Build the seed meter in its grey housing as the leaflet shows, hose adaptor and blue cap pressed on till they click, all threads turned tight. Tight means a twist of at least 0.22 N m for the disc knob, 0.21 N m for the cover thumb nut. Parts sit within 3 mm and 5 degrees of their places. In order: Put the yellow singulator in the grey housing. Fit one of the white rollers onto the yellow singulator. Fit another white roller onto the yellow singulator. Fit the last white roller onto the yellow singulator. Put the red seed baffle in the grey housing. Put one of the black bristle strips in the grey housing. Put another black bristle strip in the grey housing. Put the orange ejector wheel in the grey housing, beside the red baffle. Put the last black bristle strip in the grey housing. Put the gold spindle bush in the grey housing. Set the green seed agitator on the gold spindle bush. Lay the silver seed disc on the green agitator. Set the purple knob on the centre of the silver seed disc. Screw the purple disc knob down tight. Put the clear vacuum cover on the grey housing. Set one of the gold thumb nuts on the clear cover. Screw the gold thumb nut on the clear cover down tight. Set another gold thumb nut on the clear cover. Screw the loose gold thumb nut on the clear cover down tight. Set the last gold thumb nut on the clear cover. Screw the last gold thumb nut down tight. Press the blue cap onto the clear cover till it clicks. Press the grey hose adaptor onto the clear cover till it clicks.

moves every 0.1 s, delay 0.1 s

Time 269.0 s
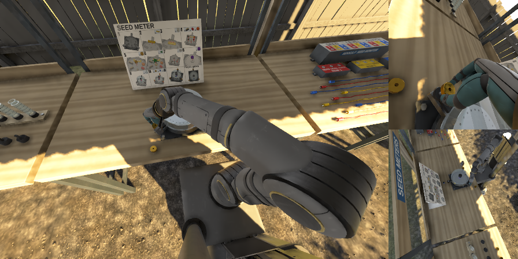C558 R460608324497600500413497550012t513522604i513555605m506538553e537542257 E490558

R500505501
R501505501
R501505501
R501504501
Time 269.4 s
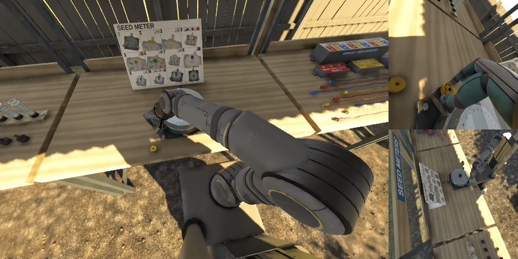C558 R460610324497600500413497550012t513522604i513555605m506538553e537542258 E490558

R501504501500503500500
R501502501500519500500
R501501501500538500500
R500499500500552501500
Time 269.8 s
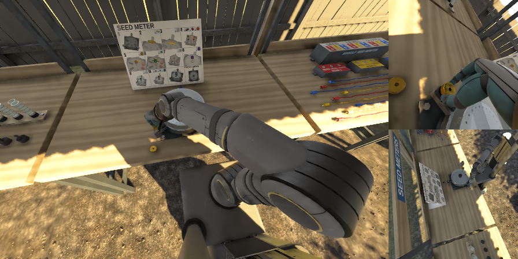C558 R460611324497600500424498565012t512522604i513556605m506538553e535543255 E490558

R500500500500554501500
R501501501500540501500
R501501501t504514496
hold
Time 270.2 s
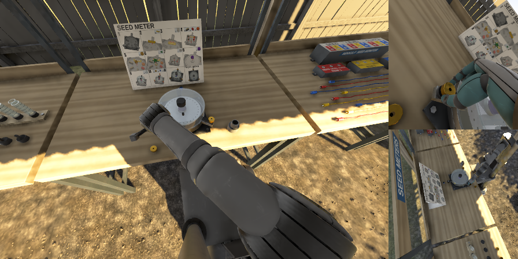C558 R460611324497600502465497594012t512522604i513555605m506538553e526547244 E490558

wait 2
Rt502511498i501491498
Rt500504499i500497499
Rt500499500i500501500
Rt500499500i500501500
Rt500498500i500501500
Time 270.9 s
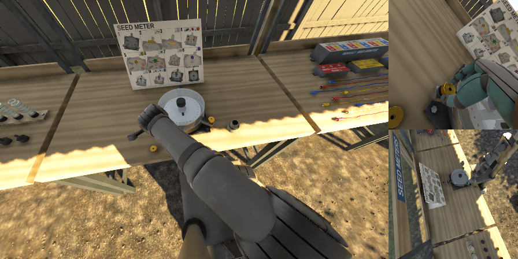C558 R460611324497600502465497594014t512521604i513557605m506538553e526547244 E490558

Rt500498500i500502500
Rt500495500i500505500m500500501
Rt501496500m500499505
hold
Rm499500505
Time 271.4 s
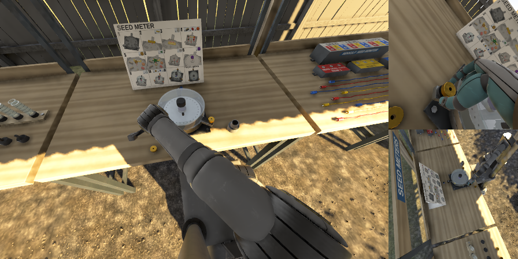C558 R460611324497600502465497594021t513516604i513562605m506537556e526547244 E490558

Rm499500505
Re503498504
Rm500500502e509495511
Rm500500501e514492517
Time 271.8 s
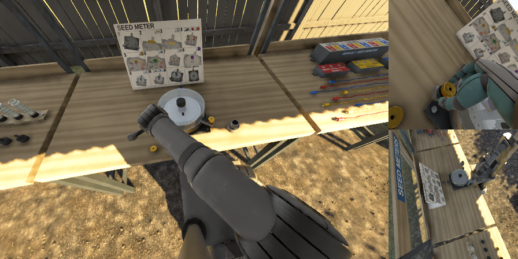C558 R460611324497600502465497594022t513516604i513563605m505537561e527546245 E490558

Rm500500501e516492520
Re515492520
Re514494520
Rm500500501e513495519
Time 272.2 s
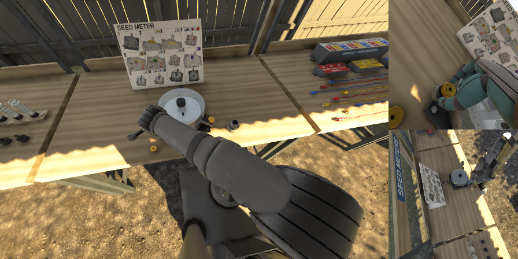C558 R460611324497600502465497594022t513516604i513563605m505537562e531544250 E490558

R498500498t500494500i500506500
R492499492501500498500t500491500i500509500e503498510
R490499486e500499504
R491499482501500498500i500504500
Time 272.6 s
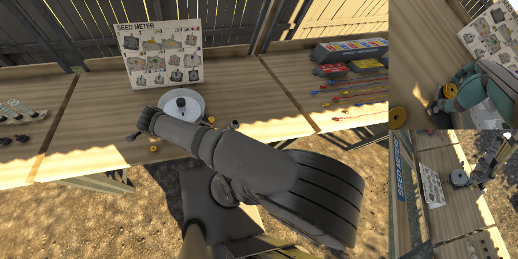C558 R459611322498600502465497594031t513510604i513569605m505537562e534543255 E490558

R501500485
R514500491
R526500497
R532500500
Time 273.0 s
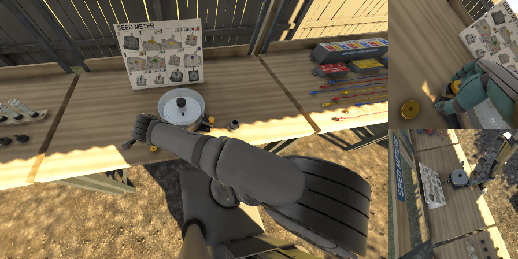C558 R460611317499600503465497594035t513507604i513573605m505537563e535543253 E490558

R531501499
R524501493i497488501
R506500489i499486501
R489500492
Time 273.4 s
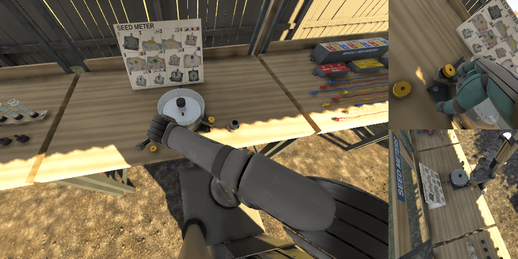C558 R468611316499600503465497594036t513507604i512573605m505537563e541545247 E490558

R476499497i500499500
R470500500i501503500
R469500504i502509500
R477501511i501515500
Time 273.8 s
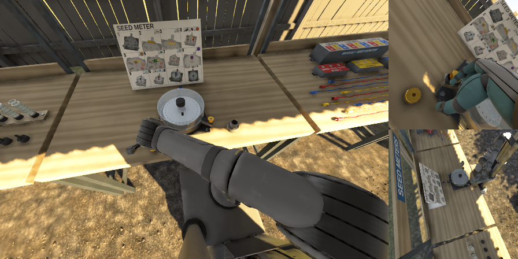C558 R461611314499600503466497594029t513507604i513561605m505537562e538545249 E490558

R495501513i500514500
R512500509i500504500
R525500504i500499500
R531500502i500497500
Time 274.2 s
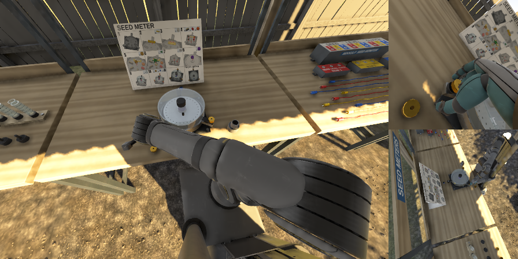C558 R461611317499600503465497594037t513507604i515577605m505537563e537544251 E490558

R530500499i498494500
R524500492i498487501
R507500489i499486501
R489500492i500491501
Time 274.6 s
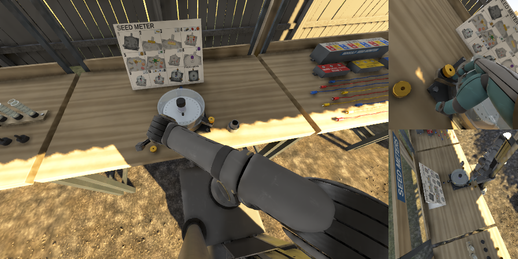C558 R468612316499600503465497594035t513507604i513571605m505537563e542546245 E490558

R476500497i499500500
R469499500i500503500
R469500504i501510500
R477501511i501515501
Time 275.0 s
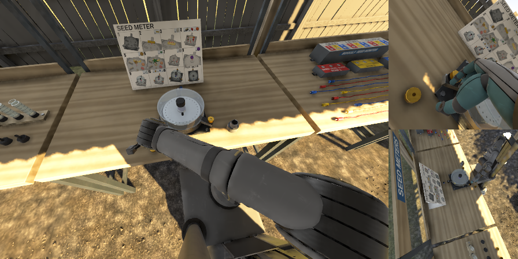C558 R461611314499600503466497594029t513507604i513560605m505537562e538545249 E490558

R495501513i501515500
R512500509i500505500
R525500505i500499500
R531500502i499496500
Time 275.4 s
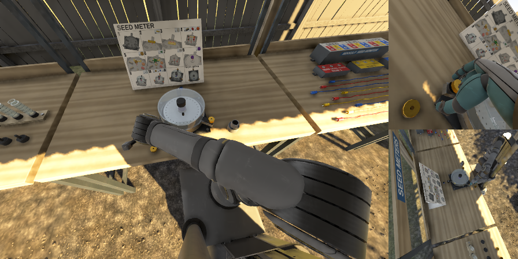C558 R460612317499600503465497594037t513507604i513576605m505537563e535543252 E490558

R530500498
R523500492i498488501
R507500489i500487501
R489500492i500494500
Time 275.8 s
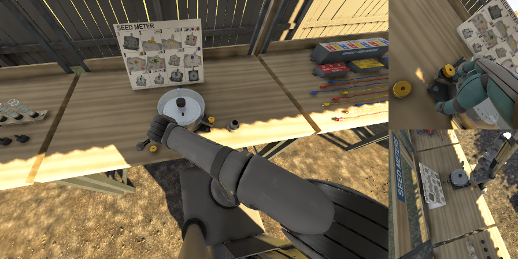C558 R468612316499600503465497594036t513507604i512573605m505537563e541546246 E490558

R476500497i500499500
R469500500i501503500
R468500503i502509501
R477501511i501515501
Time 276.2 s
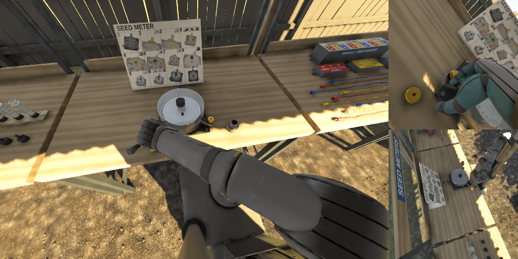C558 R460611315499600503466497594030t513507604i513563605m505537562e536544250 E490558

R495501513i500514500
R512500509i500504500
R525500504i500499500
R531499502
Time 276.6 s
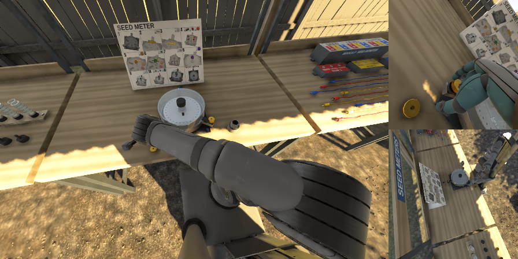C558 R461612317499600503465497594037t513507604i515577605m505537563e536544250 E490558

R530500499i498494500
R523500492i498487501
R513500489i499486501
Ri500490500
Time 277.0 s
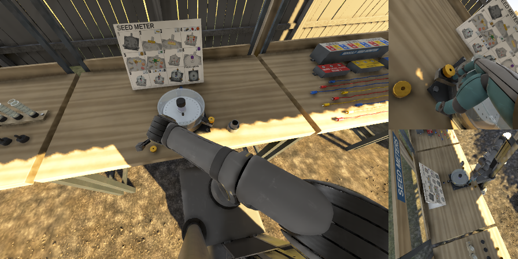C558 R468612316499600503465497594036t513507604i513573605m505537563e540546246 E490558

R502500498i500499500
Ri500503500
hold
hold
R490500501
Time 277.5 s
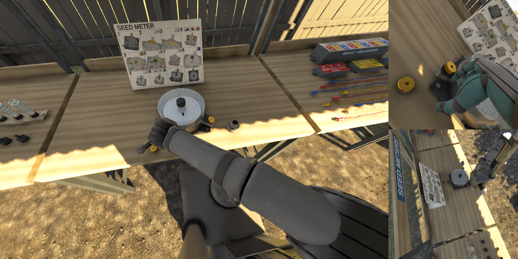C558 R469612315499600503465497594034t513507604i513571605m505537563e542547244 E490558

R479499500
R470499500
R466499501i502504500
R470501507i502511500
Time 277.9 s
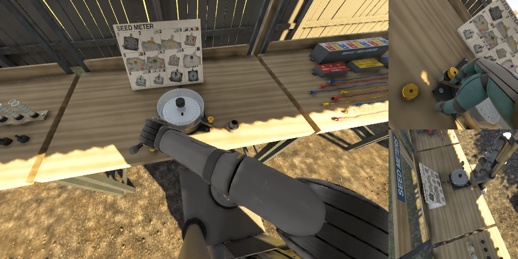C558 R461611315499600503466497594029t513507604i513560605m505537562e536545249 E490558

R485502514i501515500
R505500511i500510500
R519499506i500501500
R529500502i499498500
